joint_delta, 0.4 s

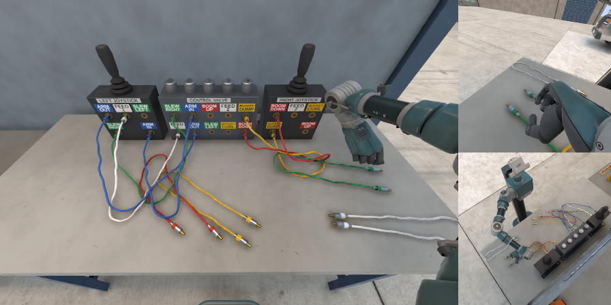R joints 101 47 -118 69 -94 115 17, 520 -452 79, 9 -46 -88, -99 -15 -2, 12, tips 17 28 107, 17 66 108, 6 43 74, -10 41 66, -21 39 60. Torso joints 656. Base. Head 0 47. Camera 134 -4 516, 68 0 -73, 0 -100 0

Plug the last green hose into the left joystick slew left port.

R447470503379520484491501t500500500i500500500m500500500r500500500l500500500 B500500500
